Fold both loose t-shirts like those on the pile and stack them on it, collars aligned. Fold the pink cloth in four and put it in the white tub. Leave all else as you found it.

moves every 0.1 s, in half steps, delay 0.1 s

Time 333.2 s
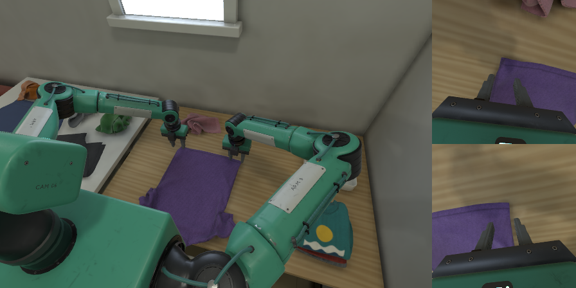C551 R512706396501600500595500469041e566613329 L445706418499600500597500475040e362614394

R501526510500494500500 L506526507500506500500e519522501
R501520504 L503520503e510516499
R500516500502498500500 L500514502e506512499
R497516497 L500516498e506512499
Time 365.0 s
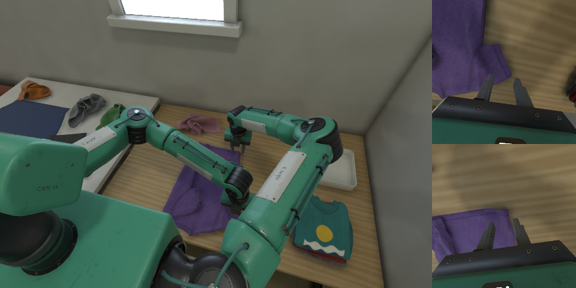C551 R514709409500600500596500472037e555609338 L511705334504600499596496472041e429629376

R498514499 L503526495
R498514499 L500522498
R498514499 L498520499
R498512499 L498518499
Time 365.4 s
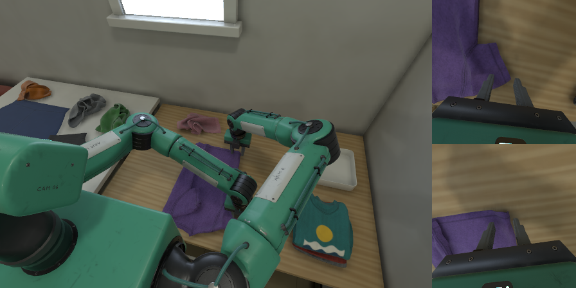C551 R514712409500600500596500472037e555612339 L512711333501600500596499472041e432632373

R500510498 L498516500
R500510498 L498512500
R498506499 L498506499
hold
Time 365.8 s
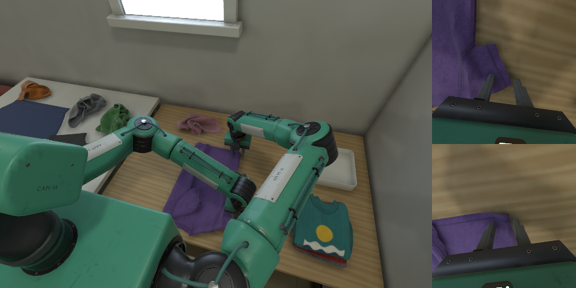C551 R514715409500600500596500472037e554614339 L512715334502600500596498472041e432635373

hold
hold
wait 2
R498500499 L498502499
R498504499 L498504499
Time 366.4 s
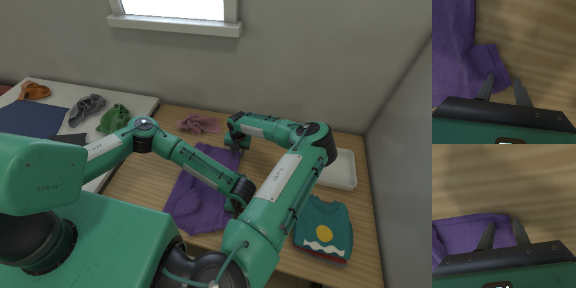C551 R514716409500600500596500472037e554614339 L512716333502600500596498472041e432635373

R498506499 L498504499
R500504498 L498504499
R498504499 L500504498
R498504499 L500504498
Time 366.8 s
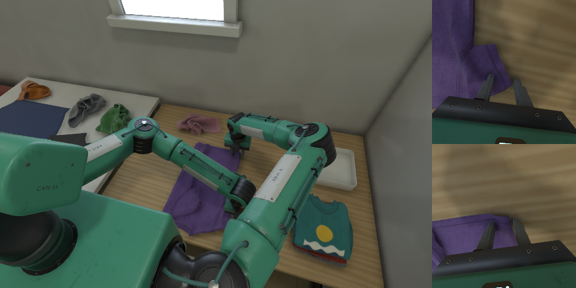C551 R514717409500600500596500472037e554615339 L512717333502600500596498472041e432636372

R498506499 L498504500
L498504500
L498504500
R498506499500500500496 L498504500500500500494
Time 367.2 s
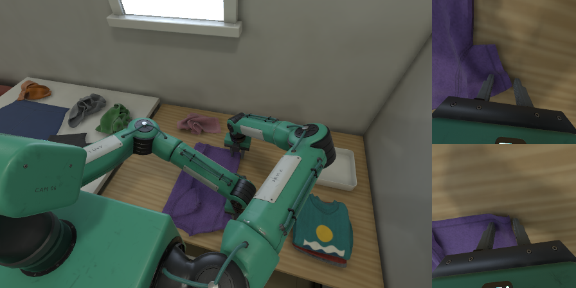C551 R514717409500600500596500472037e554615339 L512718333502600500596499472041e432636372

L496504501
R494504500500500498492 L494504501500500498494
R494504500 L492504502
R494506500500500498496 L492504502500500500495
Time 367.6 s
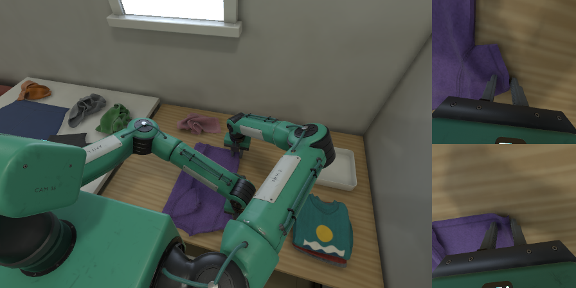C551 R513717409500600500596500472028e554616340 L512718333502600500596498472029e431636372

R492506500 L490504502
R494504500500500500495 L492504502500500500496
R491504498 L490504502
R491504498500500498495 L490504502500500498494
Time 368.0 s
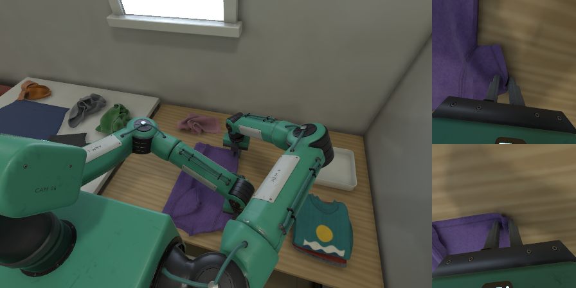C551 R512717410500600501596500472018e553616340 L511718334501600500596499472020e431636373

L490502502
R492504500498500500494 L490504502500500500493
R490506501498500500494 L490504502500500500493
R489504499 L490504502
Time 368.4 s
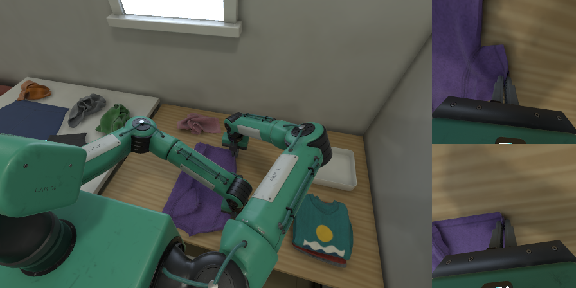C551 R511717410500600500596500472005e552616341 L509718334501600500596499472004e429636374

R491504498 L490504502
hold
R496506499
hold
hold
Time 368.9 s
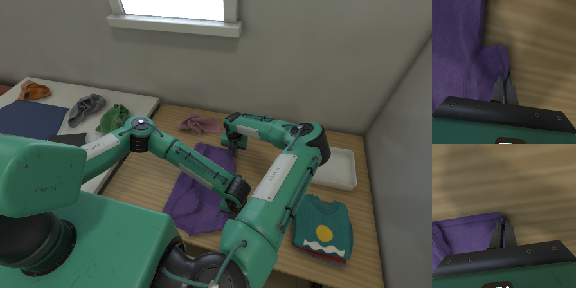C551 R510717410500600500596500472005e551616341 L508718334502600500596498471004e428636375

R497504497
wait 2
R495500497500500498500 L492488502500500498500
R493496498499500494500 L486472503499500494500
R492490500498498492500 L484462504498500492500
R492486500498498490500 L482458502498500492500
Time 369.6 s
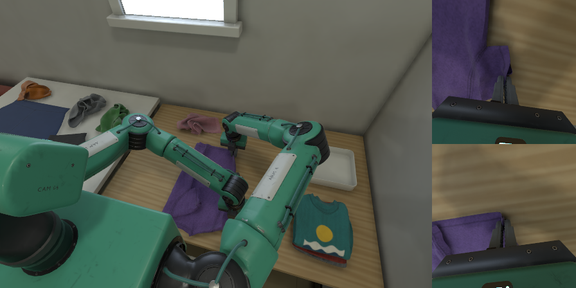C551 R509717410503600499596497472005e551616342 L507714335504600499596496472004e426635376

R494486500498500490500 L480458503498498490500
R494486500498500490500 L478458503498500490500
R492486500497500488500 L474458504498500490500e461480524
R490486501497500488500 L469460508498500490500e455478526
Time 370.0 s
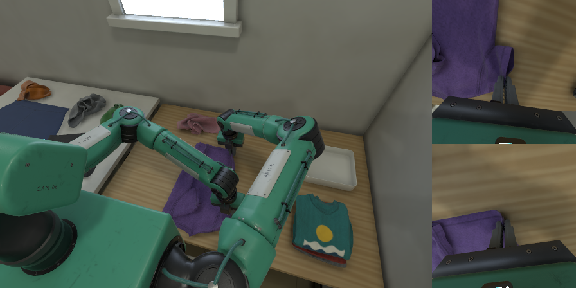C551 R508714411509600497596490473005e547613344 L503705336511599497595489472004e419632381

R488486501497500488500 L465460509495500489500e445482528
R488486501497500486500 L463462509495500489500
R488486503497500486500 L459464510497500488500
R486488503497500486500 L457468509497500486500
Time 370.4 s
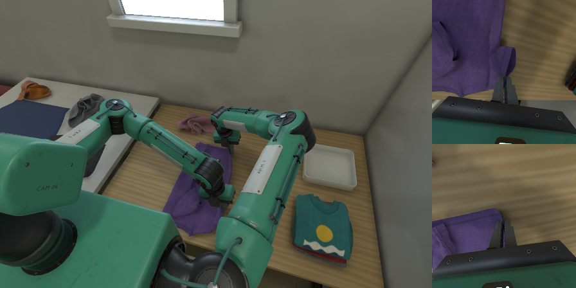C551 R506712411519598495594481473005e542611347 L496697338519598495594480473004e409627387

R486490501497500486500 L453472510497500486500
R484490502497500486500 L452476512497500486500
R484490502497500486500 L452480512495500487500
R484490502496500484500 L449484511495500487500
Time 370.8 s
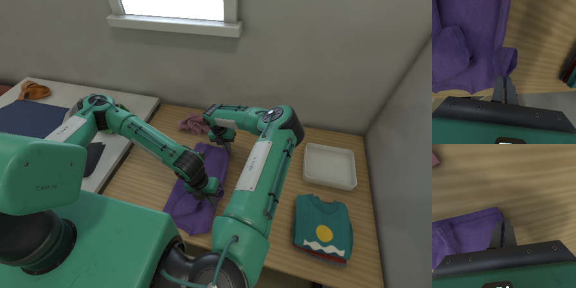C551 R503710412528596492592471473005e536610351 L486691341529595492591470473004e394626392

R484492504496500484500 L449490511497500486500e418500508
R486496501497500486500 L449496511497500486500
R486498501497500486500 L452502512495500489500
R486498501497498486500 L452506512495500489500
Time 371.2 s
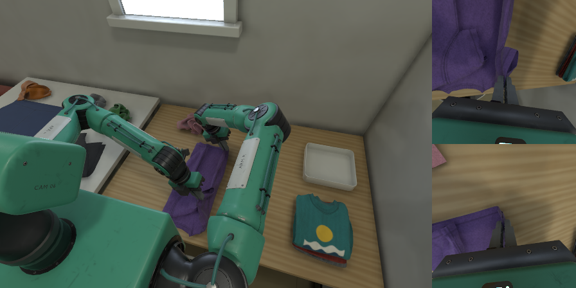C551 R500709413538592489588461474005e528610354 L475690344539592489588460474004e376627394

R486498503497498486500 L453510512497500486500
R488498501497500486500e469528508 L457516509497500486500
R488500501497500486500 L461522508495500489500
R492502500497500488500 L465524509495500489500
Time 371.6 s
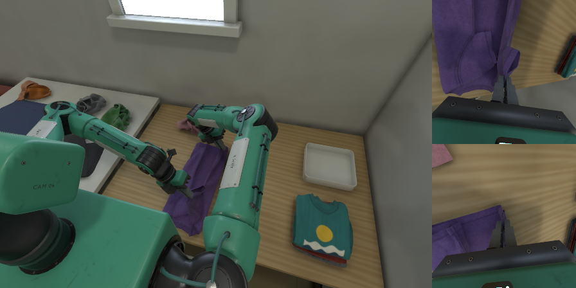C551 R497709414547587486584451476005e520613356 L465693347547587486584451476004e358631392

R492504500497500488500 L469526508497500488500
R492504502497500488500e467530506 L471528507497500488500
R492504502497500488495e472536503 L474530504497500488500
R494506500498500490500e474530502 L478532503498500490500
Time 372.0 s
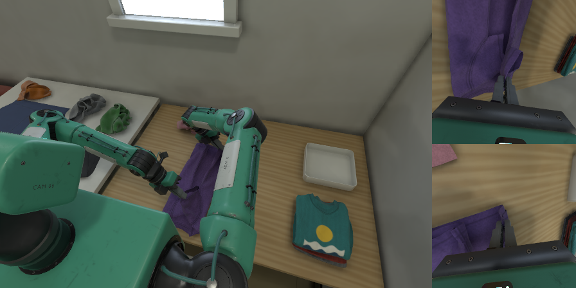C551 R495710415555582484579443478005e514618358 L458699349554582484579443477004e344636388

R496504499498500490500e473522501 L484532502498500492500
R497506497498500490500 L486532503498498492500
R498508499498500492500 L488532503498498492500
R498508499499500494500 L492532500498500492500e483510490
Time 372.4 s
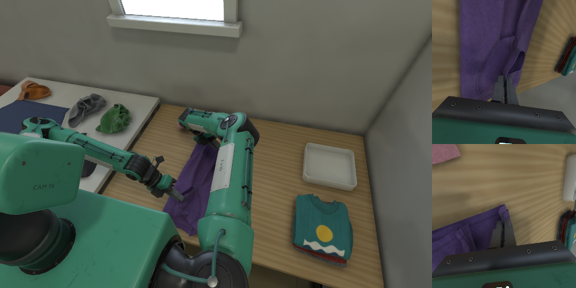C551 R494712415560578482575437479004e509622358 L454706350560578483575438479004e336640383

L496520499e493504496
hold
hold
hold
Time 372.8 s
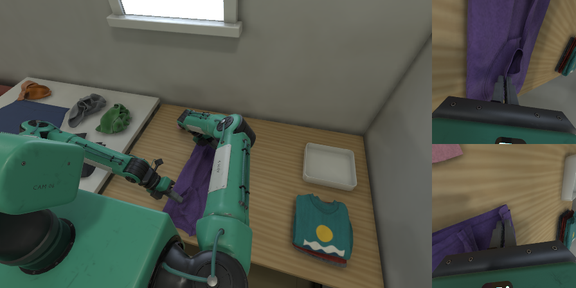C551 R494713415561577482574436479004e506624359 L453710351562577482574436479004e333642382

hold
hold
R503498497 L503498497
R505498497
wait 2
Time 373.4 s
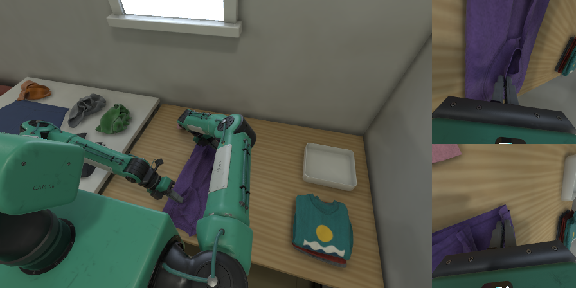C551 R494713415561577482574436479004e507624358 L453710351562577482574436479004e333642382

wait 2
R500496498500500500510 L501498498500500500506
R500494498500500498515 L501496498500500500515
R500492498 L500496498
R499494496502500500509 L497498497500500500509
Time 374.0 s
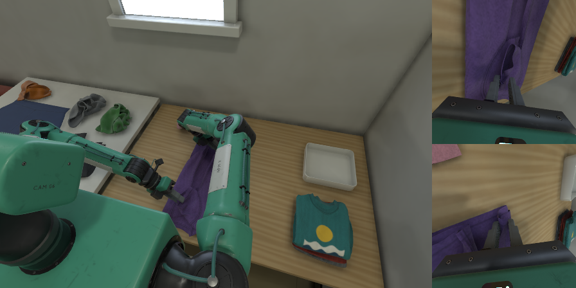C551 R494712415562576482573435479019e507624359 L453709351562577482574436479019e333642382

R498494499 L497498497
R498494499 L497498497
R492496500 L494498500
R486496501 L490498501
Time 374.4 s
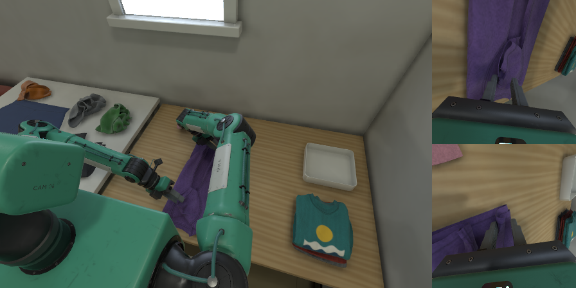C551 R493711415562576482573436479028e506623359 L452709351562577482574436479028e333642381

R478496503 L482498502
R474496504 L476500502
R470496505 L474500502
R472496505 L472500505
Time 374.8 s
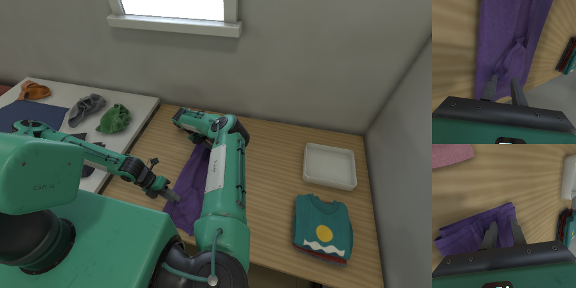C551 R488711417562576482573435479028e502625359 L448709351562577482574436479028e329640380

R478496503 L472500505
R488496501 L474498502500502500500
R493488498502498508500 L476490502505508503500
R499478496502494518503e537468501 L476482502510512508503e494462508
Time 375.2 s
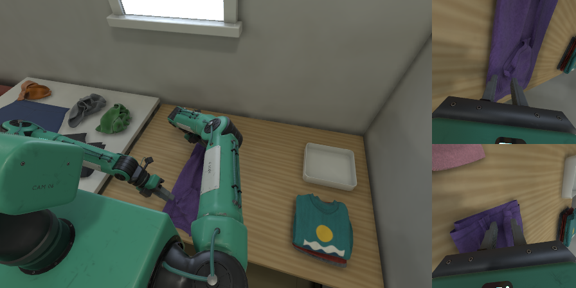C551 R484710418562577482574436479028e497626359 L442709353562577482573436478028e323638378

R504466493502494522500e553452499 L476470502513514509500
R505456488502494522500e559456497 L474462502513514509500
R503452487502494522500e562458493 L476456502515514509500
R500452485503494520500 L480458501513514509500
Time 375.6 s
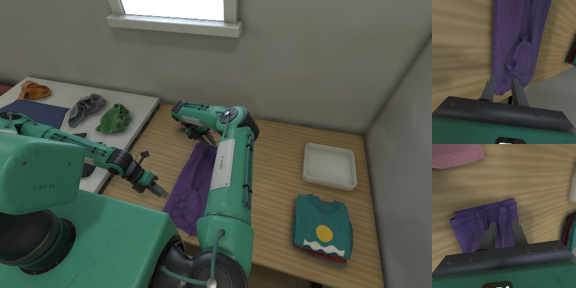C551 R484703417550586486584449482031e508617359 L436702354555582483574443465031e320629378

R500460484503494520500 L484466500513514509500
R502472485501496520500 L489474499513514509500
R501486489499498513500 L495486497
R501494496 L500494498502504501500
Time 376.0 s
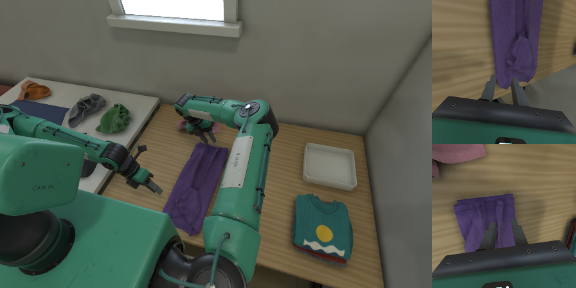C551 R484696414537592490591462484031e521610356 L433696355548586486573451452031e320622379

R499498496500500500500
L501500498
hold
hold
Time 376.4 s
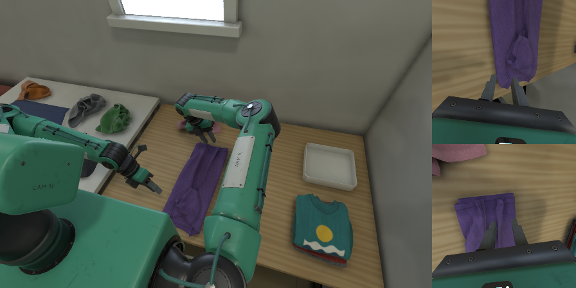C551 R484695414537592490591462484031e522609356 L433696355548586486573451452031e320621379

hold
hold
R504500499
hold
hold
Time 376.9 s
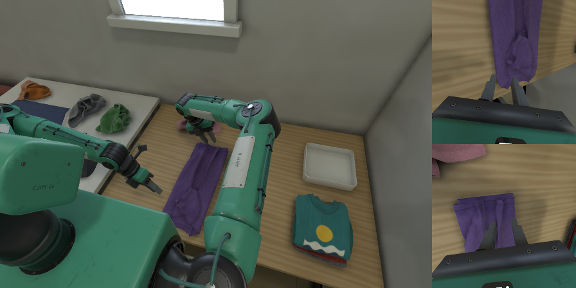C551 R484696414537592490591462484031e522609356 L433696354548586486573451452031e320621379

hold
R499496488501488504503 L501496496505510503503
R499494480500474508500 L500496494509520504500
R502494475501468510500 L500494494511524503500
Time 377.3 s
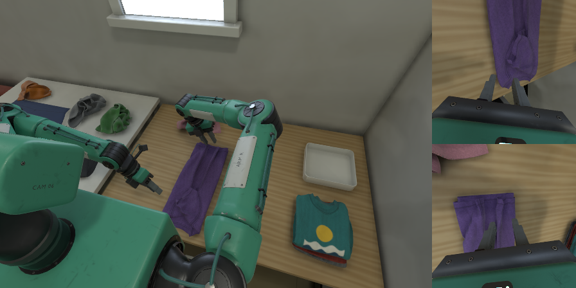C551 R484695413536593492593464490034e524609355 L433695354547587485571453447034e321621380

R503494472501470510500 L499494494513526503500
R500494469501470510500 L499496494513526503500
R499496465501470510503e539486484 L500496492511526503503e518484514
R498496461501470510500 L500496494511524503500e524482513
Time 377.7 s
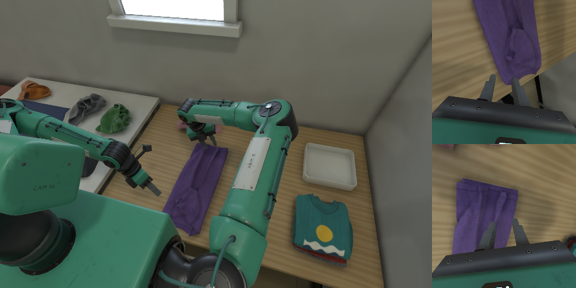C551 R484695407530596500595471512037e532606352 L433695353542589485560460431037e323618382

R500494459501470510500 L500496492511524503500
R498496453501470510500 L500496492511524503500
R498498451501470510500 L500496492511526503500
R499496447499470511500 L500496492513526503500
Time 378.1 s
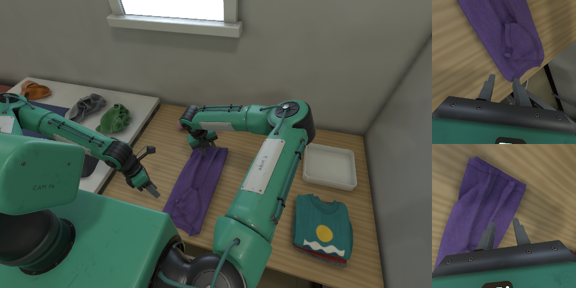C551 R483694398522597507592477533037e541604347 L433694352537592485547468418037e327615384

R498496443499470511503 L501496489513524503503
R497496441501470510500e539492474 L501498489511524503500
R496498437501470510503 L499498490511524503500
R496498435500470508500 L499498490511524503500e525484510
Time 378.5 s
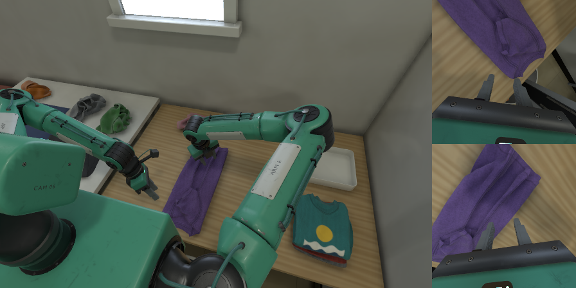C551 R482694386512599511583484553040e550602342 L433694350532594487531476408040e332613386

R497498431500470508500 L501496489511526503500e528482512
R496498427501470510500 L503496487511526503500e526486512
R495498425501470510500 L501498487511524503503e525488510
R494498421499470511503 L501498487511524503500
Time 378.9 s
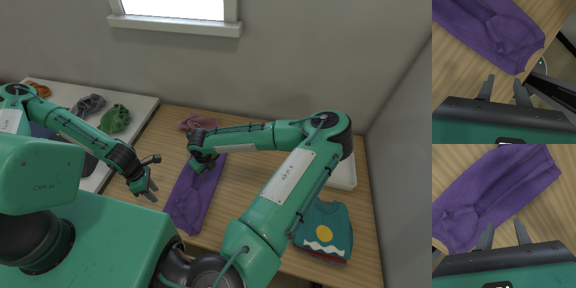C551 R481693371503599513570489571040e559602335 L433693348528595489513485402042e337610388

R494498421498470509500 L503498487513526503500
R495498417500470508500 L503498487513526503500
R494498413501470510500e534506465 L503498487511524503500
R494498411501470510500e530506465 L504498484511524503500
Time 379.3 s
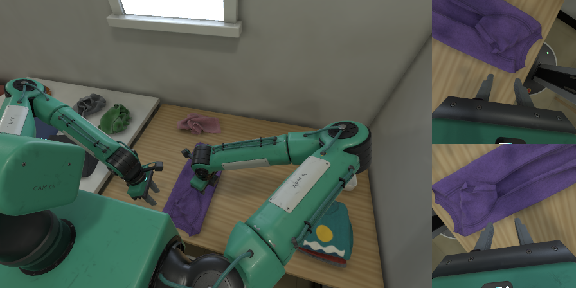C551 R480693354493599513553493585043e566603328 L433693346524597493494494400043e343607391

R493498409501470510500e529506466 L504500484511524503503
R492500405499470511503 L504500484511526503500
R494500411498472509500 L505498486511524501500
R496498443499482504500 L504498491506514500500
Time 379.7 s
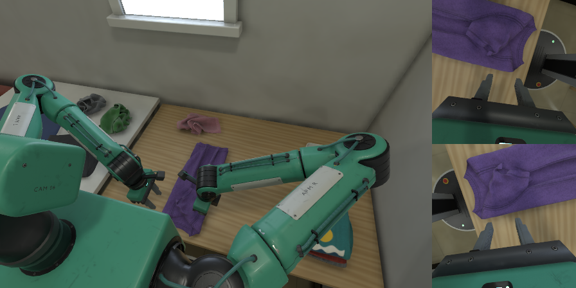C551 R478693334483598510533496594046e573605320 L435693343521598497476502403046e351605393

hold
hold
L498500499500500500500
hold
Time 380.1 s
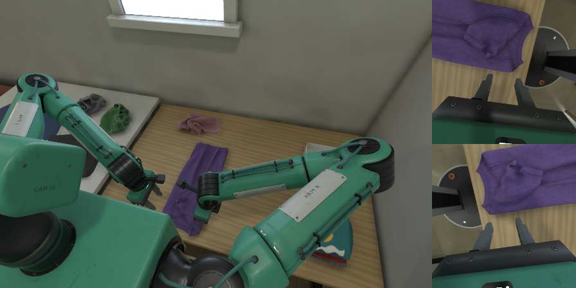C551 R478693330481598509528496596046e575606318 L435693342521598498472503404046e354605393

hold
hold
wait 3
R495500497 L498498499
hold
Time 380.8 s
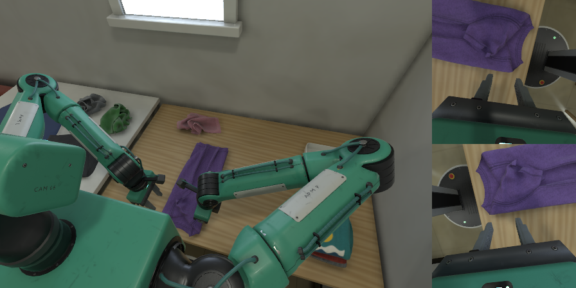C551 R478693330481598509528496596046e574606318 L435693342521598498472503404046e354605393

hold
L498500499
hold
R498502499 L499502496
R489514490502500500500 L503514489
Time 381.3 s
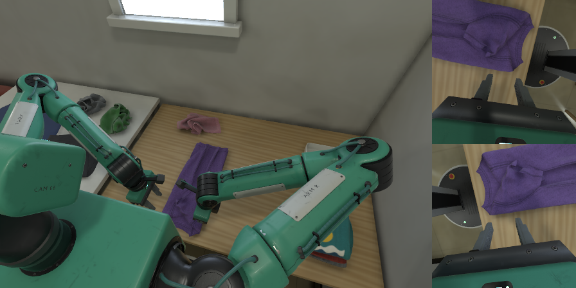C551 R478693330481598509528496596046e574606319 L435693342521598498472503404046e353605393

R483528482501500498500 L506528482502500501500
R480534478501500498500 L507534480504500501500
R481536480501500498500 L507536480504500501500
R481534482501500498500 L506534482e533530502
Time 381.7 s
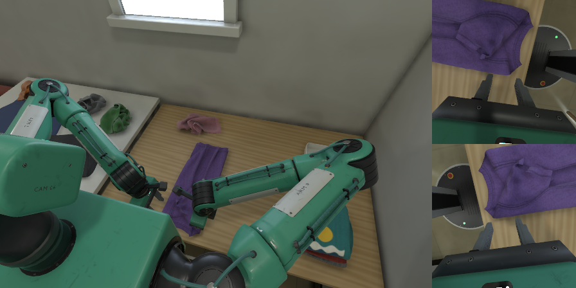C551 R474699327482598510528495596046e571612323 L436699339520598499472505404046e358611394

R484530485501500498500 L504530484502500501500
R487526489503500497500 L505526486502500501500
R491524490 L501524489502500501500
R494522493501500498500e486516512 L500522494
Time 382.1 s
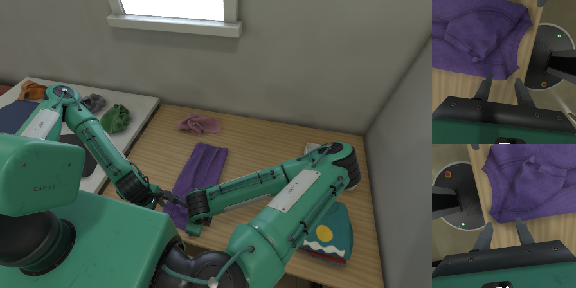C551 R471706324484598512528493596046e566620327 L437706336519598501472506404046e365617395

R497522495 L499522496
R497520497 L500520498
R497518497 L500518498
R497518497 L499516496
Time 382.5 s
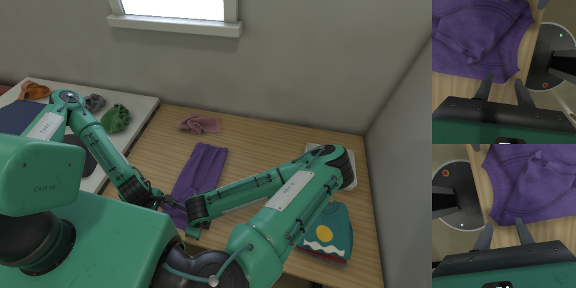C551 R470711323485598512528493596046e564624329 L437711335519598501472507404046e366622394

R497516497 L499516496
R498514499 L500514498
R500510498 L500512500
R500506498 L500506498
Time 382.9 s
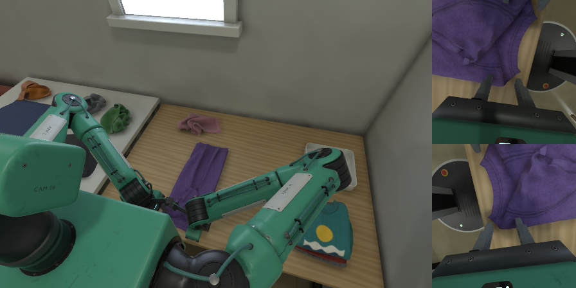C551 R470714323485598512528493596046e564627329 L437714335519598501472507404046e366625394

hold
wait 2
R500500498 L500500498
R500502498 L501502498
R498504499 L501504498
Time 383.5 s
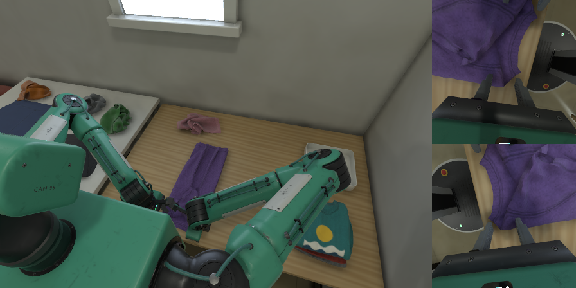C551 R470715323485598512528493596046e564628329 L437715335519598501472507404046e366626394

R498504500 L500504500
R498504500 L500504500
R500504498 L500504498
R500504498500500500497 L500504498
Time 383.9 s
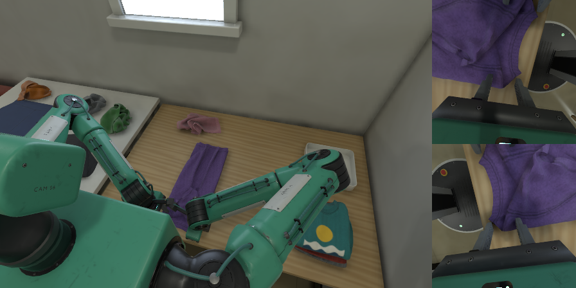C551 R470716323485598512528493596046e564629329 L437716335519598501472507404046e366626394

R498504499500500500509 L500504500
R498504499 L502504500
R498504499 L501504498
R500504500500500500494 L500504500502500500493
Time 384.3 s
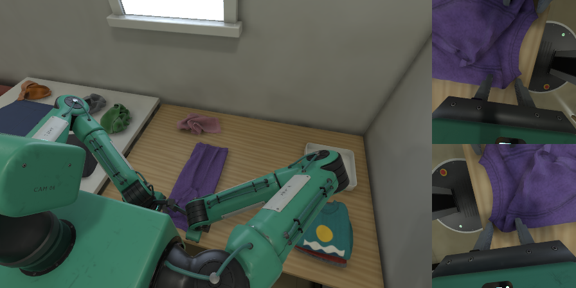C551 R470717323485598512528493596045e563630329 L438717335519598501472507404046e367627394

R501504504 L501502504
R502504508500500500490 L501502504500500500494
R502504508 L501504506
R502504508500500500490 L501504506498500500493
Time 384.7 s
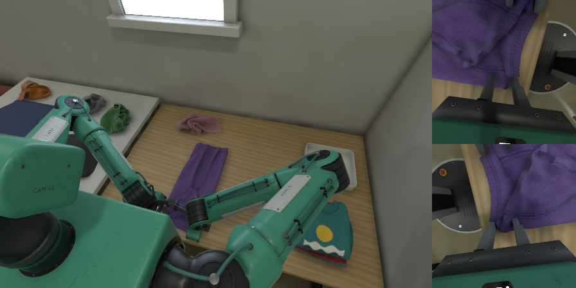C551 R470717324485598512527493596035e563629329 L438717336519598502472508404033e367627394

R502504508500500500490 L502504508
R501504506500500500495 L502504508500500500494
R502504508 L502504508
R502504508498502500493 L500504506500500500493
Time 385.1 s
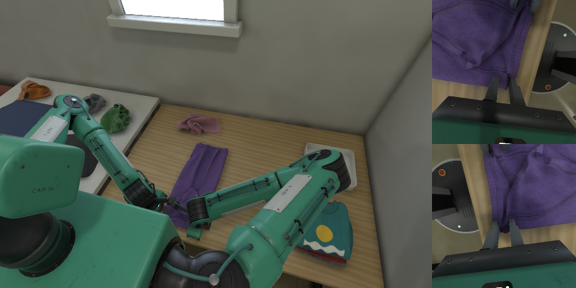C551 R470717325485598512527492596021e564629329 L439717337519598502472507404021e366626394

R502504508 L500504508
R501504506500500500493 L500504508498500500493
R502504510500500500493 L502504510500498500493
R502504508 L502504508
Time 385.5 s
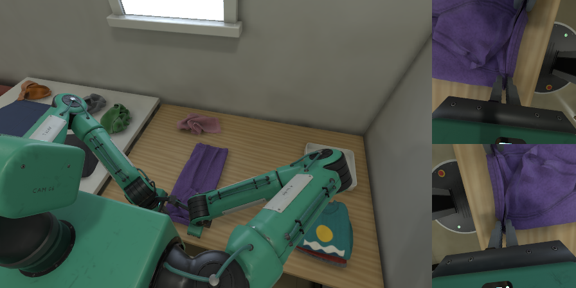C551 R471717327485598512528493596007e564628329 L439717339519598502472507404009e366625394

L501504504500500500500
L499504502
hold
hold
